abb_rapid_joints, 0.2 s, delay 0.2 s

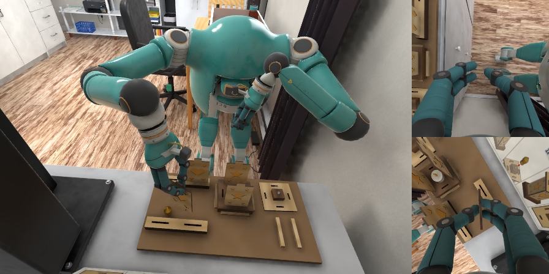R joints 94 62 -44 92 -92 88 -100, 601 -162 162, 19 30 -93, 86 -50 1, 0, tips 0 -8 144, 12 7 146, -12 7 146. L joints 88 41 -42 143 82 -98 112, 296 4 130, 3 -37 -93, -100 0 -3, 12, tips 0 15 146, 12 -14 147, -12 -14 147. Torso joints 374. Camera 895 -103 600, -74 0 -68, -4 100 4
T_ROB_R: MoveAbsJ [94.5,61.9,-43.9,91.9,-92.0,87.8,-100.4], vmax, fine, tool0;
T_ROB_R: g_MoveTo 0.0;
T_ROB_R: Set_thumb [0.0,-8.1,144.4];
T_ROB_R: Set_index [11.5,7.3,146.0];
T_ROB_R: Set_middle [-11.5,7.0,146.1];
T_ROB_L: MoveAbsJ [88.1,41.0,-42.3,143.5,82.4,-98.3,112.4], vmax, fine, tool0;
T_ROB_L: g_MoveTo 12.5;
T_ROB_L: Set_thumb [0.0,15.2,145.6];
T_ROB_L: Set_index [11.5,-14.4,146.9];
T_ROB_L: Set_middle [-11.5,-14.4,146.7];
Set_torso [374.5];

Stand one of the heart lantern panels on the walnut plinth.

T_ROB_R: MoveAbsJ [96.2,60.1,-46.4,101.9,-99.9,88.6,-71.7], vmax, fine, tool0;
T_ROB_R: g_MoveTo 0.5;
T_ROB_R: Set_thumb [0.0,10.6,134.6];
T_ROB_R: Set_index [11.5,-7.7,138.7];
T_ROB_R: Set_middle [-11.5,-8.5,138.7];
T_ROB_L: Set_thumb [0.0,15.3,145.5];
T_ROB_L: Set_index [11.5,-14.9,146.9];
T_ROB_L: Set_middle [-11.5,-13.6,146.7];
